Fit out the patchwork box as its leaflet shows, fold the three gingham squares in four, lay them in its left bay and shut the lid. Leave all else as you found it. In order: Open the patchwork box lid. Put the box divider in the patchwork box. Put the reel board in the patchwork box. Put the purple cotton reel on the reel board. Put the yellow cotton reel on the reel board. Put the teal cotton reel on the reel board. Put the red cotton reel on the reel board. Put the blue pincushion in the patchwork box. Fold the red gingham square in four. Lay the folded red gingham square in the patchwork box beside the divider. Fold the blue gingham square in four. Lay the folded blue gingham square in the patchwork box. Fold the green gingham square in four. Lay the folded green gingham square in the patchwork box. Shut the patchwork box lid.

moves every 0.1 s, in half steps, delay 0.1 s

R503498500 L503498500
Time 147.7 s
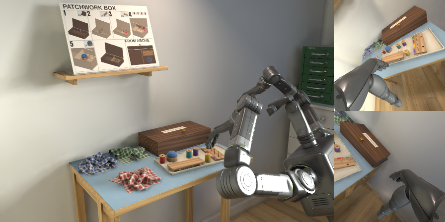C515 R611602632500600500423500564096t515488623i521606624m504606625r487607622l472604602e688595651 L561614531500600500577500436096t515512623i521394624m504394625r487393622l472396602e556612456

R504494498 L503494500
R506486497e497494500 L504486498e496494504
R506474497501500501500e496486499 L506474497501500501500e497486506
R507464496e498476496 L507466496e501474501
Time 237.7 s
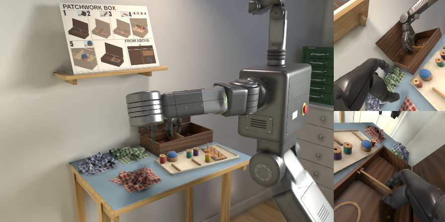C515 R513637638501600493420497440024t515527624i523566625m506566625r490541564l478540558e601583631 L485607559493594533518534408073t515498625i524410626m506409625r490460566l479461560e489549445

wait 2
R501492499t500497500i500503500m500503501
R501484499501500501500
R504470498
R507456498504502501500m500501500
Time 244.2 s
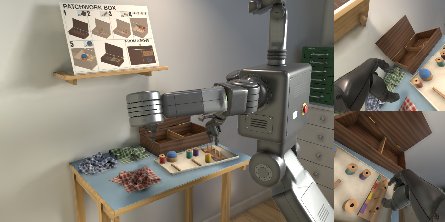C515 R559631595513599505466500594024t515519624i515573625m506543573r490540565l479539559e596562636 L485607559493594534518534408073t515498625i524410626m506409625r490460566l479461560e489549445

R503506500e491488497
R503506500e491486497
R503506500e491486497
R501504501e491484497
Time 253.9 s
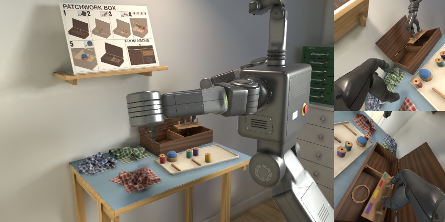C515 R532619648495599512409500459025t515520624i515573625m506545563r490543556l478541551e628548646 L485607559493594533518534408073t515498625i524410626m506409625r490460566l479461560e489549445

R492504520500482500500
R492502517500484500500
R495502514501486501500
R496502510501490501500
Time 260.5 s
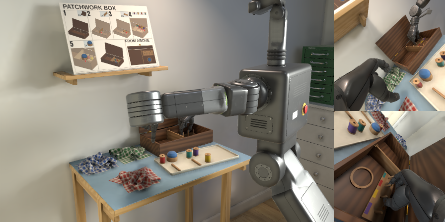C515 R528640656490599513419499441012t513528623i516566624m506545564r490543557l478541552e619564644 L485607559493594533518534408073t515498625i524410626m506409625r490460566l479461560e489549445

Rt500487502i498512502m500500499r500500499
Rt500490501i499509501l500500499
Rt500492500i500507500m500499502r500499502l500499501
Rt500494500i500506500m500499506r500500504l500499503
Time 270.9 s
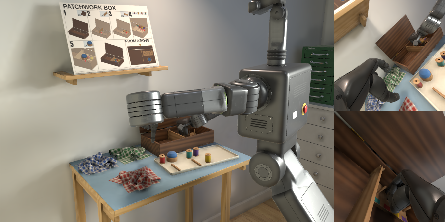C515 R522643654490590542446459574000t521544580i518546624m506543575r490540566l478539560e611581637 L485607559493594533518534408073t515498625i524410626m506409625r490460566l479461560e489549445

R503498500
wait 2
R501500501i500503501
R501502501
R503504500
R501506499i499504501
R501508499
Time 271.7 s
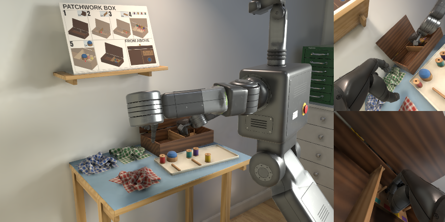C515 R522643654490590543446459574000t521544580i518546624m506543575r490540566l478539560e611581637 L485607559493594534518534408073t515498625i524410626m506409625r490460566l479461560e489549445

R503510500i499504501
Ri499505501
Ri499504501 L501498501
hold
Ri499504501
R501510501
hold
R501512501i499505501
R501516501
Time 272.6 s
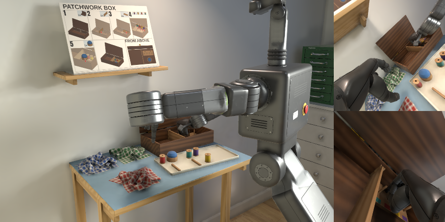C515 R522643654490590543446459574000t521544580i517547624m506543575r490540566l478539560e611581637 L485607559493594534518534408073t515498625i524410626m506409625r490460566l479461560e489549445

R501518501
hold
R501520501i499505501
Ri499506501
hold
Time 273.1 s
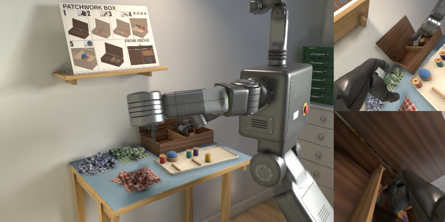C515 R522643654489589543447458573000t521544580i517547624m506543575r490540566l478539560e611582636 L485606559493594534518534408073t515498625i524410626m506409625r490460566l479461560e489549445

hold
R503516503i499506501
R503510503i499506501
R502498504i499506501
R502488504i499506501
R500480503i499507501
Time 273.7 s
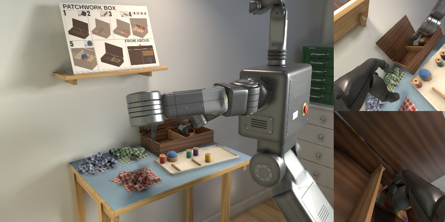C515 R522643654490590542446459574000t521544580i517549625m506543575r490540566l478539560e612581637 L485607559493594534518534408073t515498625i524410626m506409625r490460566l479461560e489549445

R503480500i500502501
R510486504i500499500e504486507
R519492509i500498499
R526496516
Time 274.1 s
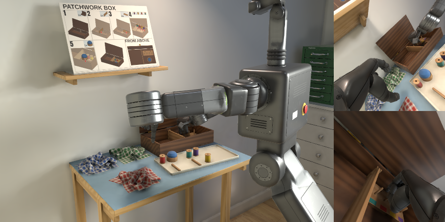C515 R523640655490590543446459574000t521544580i517550625m506543575r490540566l478539560e612579638 L485607559493594534518534408073t515498625i524410626m506409625r490460566l479461560e489549445

R532498522
R538498524
R536496523i500502501
R532496519
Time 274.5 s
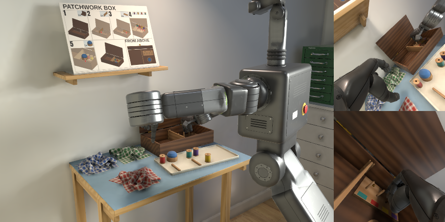C515 R528640659490590543446459574000t521544580i518546624m506543575r490540566l478539560e618578640 L485607559493594533518534408073t515498625i524410626m506409625r490460566l479461560e489549445

R525498515
R516504509
R507506504
R503508503
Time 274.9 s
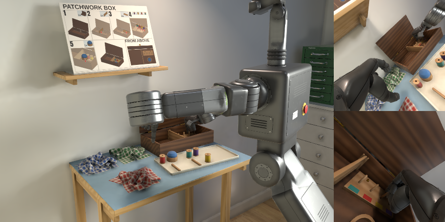C515 R533640662490590542446459574000t521544580i518548625m506543575r490540566l478539560e624577641 L485607559493594533518534408073t515498625i524410626m506409625r490460566l479461560e489549445

R501508501
hold
R501500499
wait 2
R501500499
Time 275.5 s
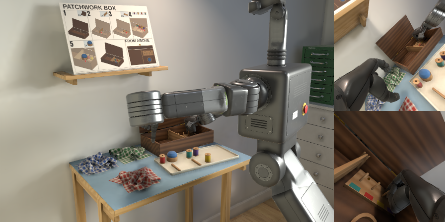C515 R534642663490590542446459574000t521544580i518548625m506543575r490540566l478539560e624578641 L485607559493594533518534408073t515498625i524410626m506409625r490460566l479461560e489549445

R501502499
R501504499
hold
R501504501
R501504501e494496500
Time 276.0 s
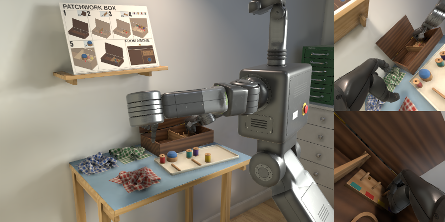C515 R534642662490590542446459574000t521544580i518548625m506543575r490540566l478539560e623578641 L485607559493594533518534408073t515498625i524410626m506409625r490460566l479461560e489549445

R501504501
hold
hold
R500506503t501500500
R500510503
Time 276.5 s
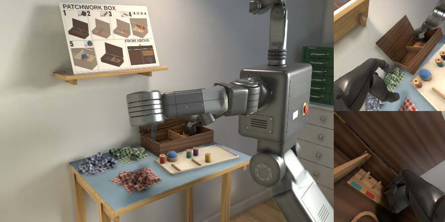C515 R534643662490590542446459574000t521544580i518548625m506543575r490540566l478539560e623578641 L485607559493594534518534408073t515498625i524410626m506409625r490460566l479461560e489549445

R500514503
R500516503t501500501
R500518503
R499520504
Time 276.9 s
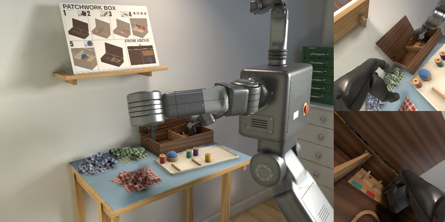C515 R534643662489590543446459574000t521545580i518548625m506543575r490540566l478539560e623578641 L485606559493594534518534408073t515498625i524410626m506409625r490460566l479461560e489549445

R499520504
hold
Ri499500500
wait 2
R499514504
R500506503t501499501
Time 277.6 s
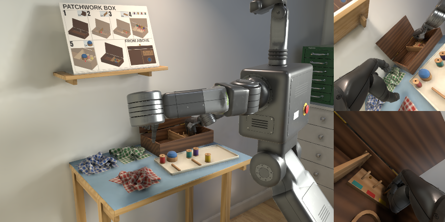C515 R534643662489590543446458573000t521545580i517548625m506543575r490540566l478539560e623579640 L485606559493594534518534408073t515498625i524410626m506409625r490460566l479461560e489549445

R500492503
R501474501t501499501i500499500
R504450496500500497500t501500501
R508436488t499500500e510466512
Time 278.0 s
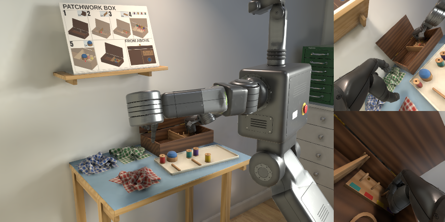C515 R534640662490590542446460574000t522544581i517548624m506543575r490540566l478539560e624578641 L485607559493594533518534408073t515498625i524410626m506409625r490460566l479461560e489549445

R508428477497498497500e509460514
R509424467494496495500
R507426457493496493500
R507434452491496495500
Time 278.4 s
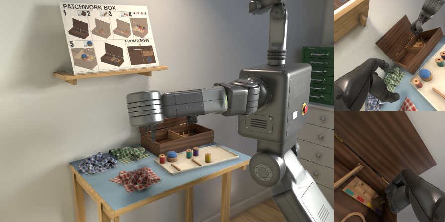C515 R535625657492591540443463574000t521544581i517547624m506543575r490540566l478539560e626570644 L485607559493594533518534408073t515498625i524410626m506409625r490460566l479461560e489549445

R507452446491496495500
R507472443493496493500
R504486443491494492500
R504494443490494493500e482492499
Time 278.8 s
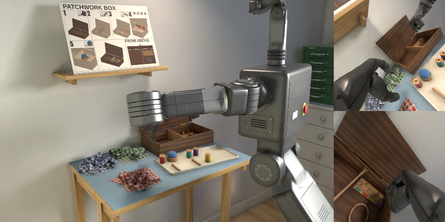C515 R537617645495594534440470574000t521544581i517547624m506543575r490540566l478539560e626566644 L485607559493594533518534408073t515498625i524410626m506409625r490460566l479461560e489549445

R505500442490496493500
R505500436488496492500
R504500435488496492500
R502500433490494493500
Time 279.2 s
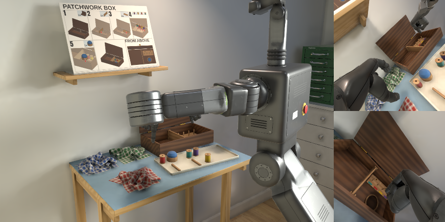C515 R537617634499596527436478574000t521544581i517547624m506543575r490540566l478539560e621566644 L485607559493594533518534408073t515498625i524410626m506409625r490460566l479461560e489549445

R502502431490494493500
R502504428490496493500
R502506422488496492500e451506485
R500506421490494490500
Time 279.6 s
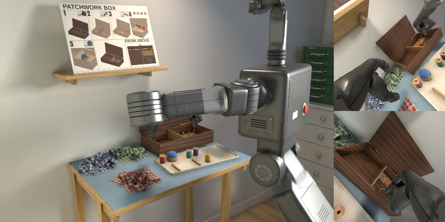C515 R538617619503598520432487572000t521544581i517547624m506543575r490540566l478539560e614568642 L485607559493594533518534408073t515498625i524410626m506409625r490460566l479461560e489549445

R499506422491494492500
R500510424490496493500
R501510435491496495500
R501508449493496496500
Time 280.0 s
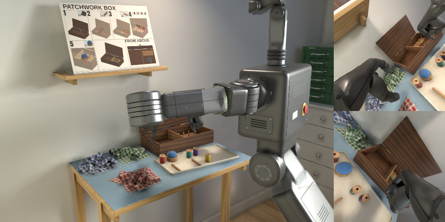C515 R538620600508599513429497570000t521544581i517547624m506543575r490540566l478539560e604571638 L485607559493594533518534408073t515498625i524410626m506409625r490460566l479461560e489549445

R502504466
R502502480
R501500490499500499500
hold
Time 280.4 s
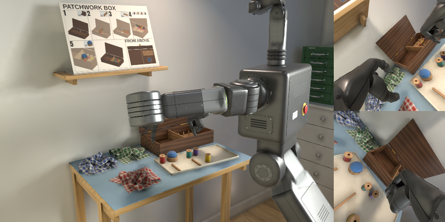C515 R538621593510599510428500569000t521544581i517547624m506543575r490540566l478539560e599574634 L485607559493594534518534408073t515498625i524410626m506409625r490460566l479461560e489549445

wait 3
Ri500501501
Rt500501508i499509503m500500504
Rt498492529i500528505m499505522
Rt496468542i501546502m499527543
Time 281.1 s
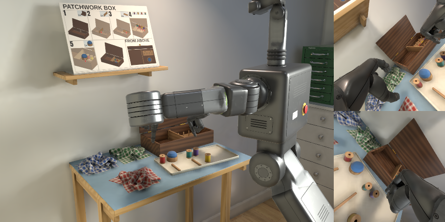C515 R537621593510599510428501569000t521544582i517549625m506543575r490540566l478539560e599574634 L485607559493594534518534408073t515498625i524410626m506409625r490460566l479461560e489549445

Rt495449533i505543499m500552544l501500500
Rt497455515i503531496m501552527
Rt498472500i503517496m501533509
Rt499488498i504511497m501518500
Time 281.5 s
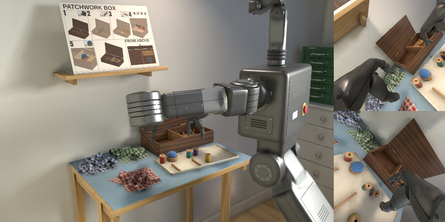C515 R537621593510599510428500569063t516507625i520591628m505579623r490540566l478539560e599574634 L485607559493594534518534408073t515498625i524410626m506409625r490460566l479461560e489549445

hold
hold
Ri501500500m500501500
R503500500t500505502i500494501m500494500
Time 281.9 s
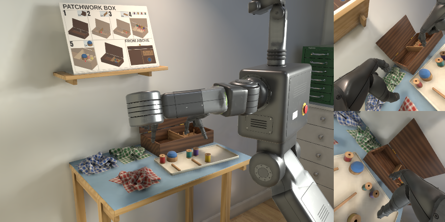C515 R537621593510599510428500569096t515488623i524604625m506606625r490540566l479539560e599574634 L485607559493594534518534408073t515498625i524410626m506409625r490460566l479461560e489549445

R503502500t500511502i500488501m500488500
R503506500t500512501m500489500
R503510500t500511500m500488500
R503514500i500494499m500488500
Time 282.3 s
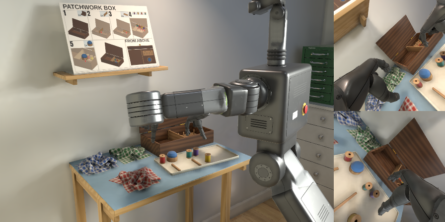C515 R537622593510599510428500569083t515496625i524592627m506595625r490540566l479539560e599574634 L485607559493594534518534408073t515498625i524410626m506409625r490460566l479461560e489549445

R503516500i500491500m500488500
R503516500t500503499i500490500m500488500
R503518500t500508500i500490500m500495500e501500501
R503518500500500503500t500511500i500492500m500495500e503502500
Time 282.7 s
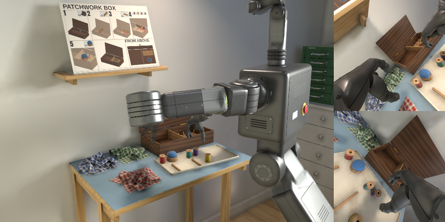C515 R538625593510599510428501569064t515504625i524584626m506581626r490540566l479539560e599576634 L485607559493594534518534408073t515498625i524410626m506409625r490460566l479461560e489549445

R503516500t500509500m500497500
R503516500t500498500m500499500
R504518501t500502499i500496499m500496499r500501499l500500499
R504518501t500501500i500499500m500499500r500501500l501500500
